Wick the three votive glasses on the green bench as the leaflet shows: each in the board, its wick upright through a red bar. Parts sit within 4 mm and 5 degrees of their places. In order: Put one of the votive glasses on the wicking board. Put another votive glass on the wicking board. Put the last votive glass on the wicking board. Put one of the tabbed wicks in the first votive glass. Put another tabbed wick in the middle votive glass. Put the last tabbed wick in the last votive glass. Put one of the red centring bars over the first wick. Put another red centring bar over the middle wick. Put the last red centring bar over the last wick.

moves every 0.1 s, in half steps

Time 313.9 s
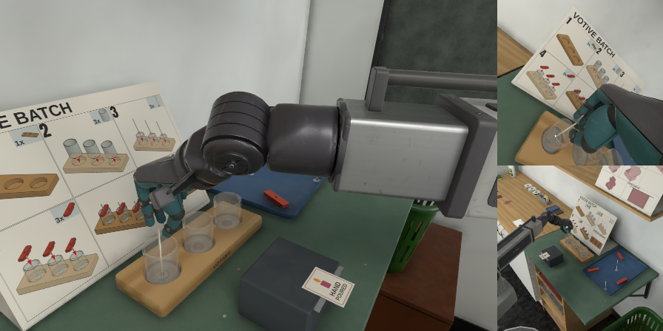C526 R471576355488598514424482563014t514527622i521559622m504553622r491532578l481533570e525533330

R499478502
R499490502
hold
hold
R499500502
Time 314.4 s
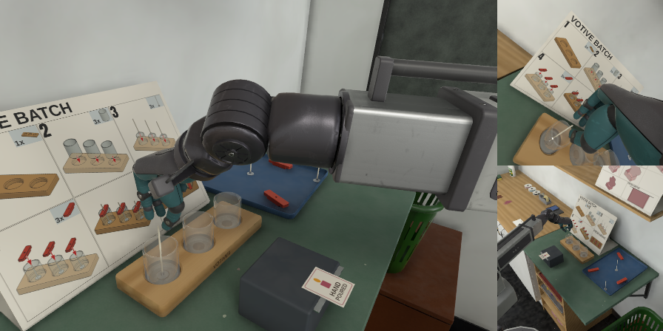C526 R471574355488598514424482563014t514527622i521559622m504553622r491532578l481533570e525530330

R500498503t501505500i497501500m501490489
R503494512t501508500i495500500m502483465
R508490526t501508500
R519488552t501504499i499497499
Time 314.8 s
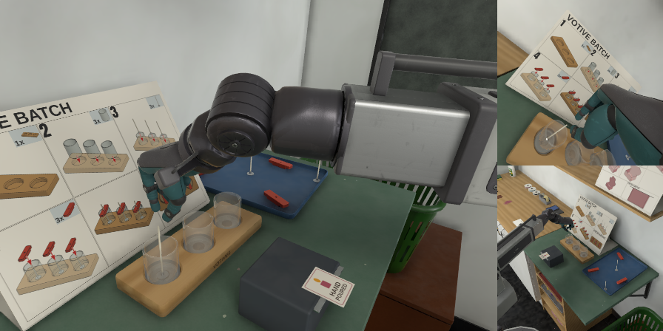C526 R472573359488598514424482563000t515534622i516559622m506536590r491532578l481533570e526529332

R528490576t501508497i501492498m500499493r500499497l501499498
R533494593t500502500i500501500m500500499r500500499l501500500
R535496599
R537498603r500500501
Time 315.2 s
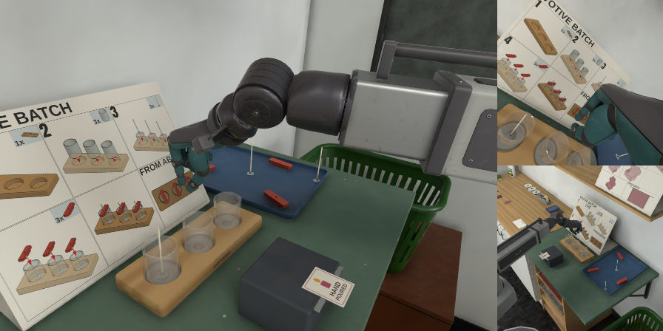C526 R480571379488598514424482562000t515537622i516558621m506536587r491531578l482532570e532528347

R538500602
R538500602l500500501
R538500602
R537500603
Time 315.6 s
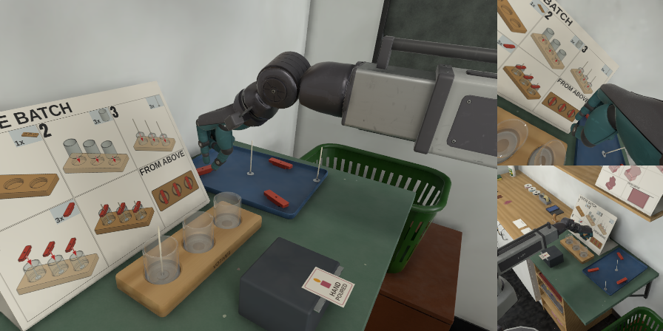C526 R488571401488598514424482562000t515536622i516559622m506536587r491531579l482532570e538528365

R536500602
R537500601
R537500601
R538500602
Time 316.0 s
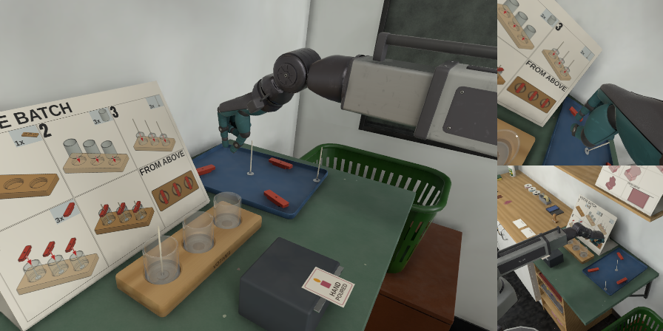C526 R496571423488598514424482563000t515536622i516559622m506536587r491531579l482532570e544528383

R538502602
R537504601
R535504599
R533506595
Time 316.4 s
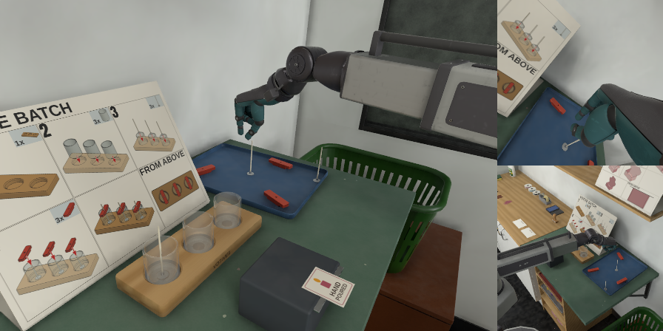C526 R504572444488598514424482563000t515536622i516559622m506536587r491531579l482532570e550528402

R531508586
R523512560502500501500
R512512534
R505508514
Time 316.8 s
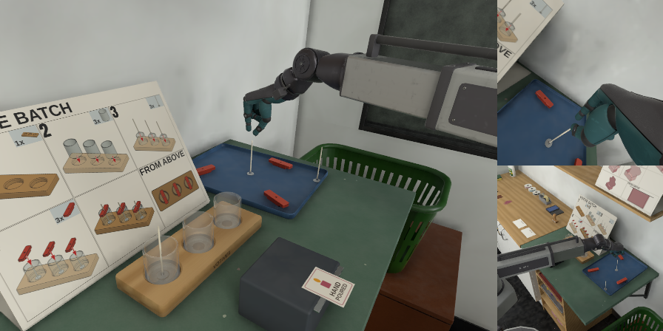C526 R509574456487598514424481562000t515536622i516559622m506536587r491531579l482532570e554530414

hold
hold
hold
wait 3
R496500499
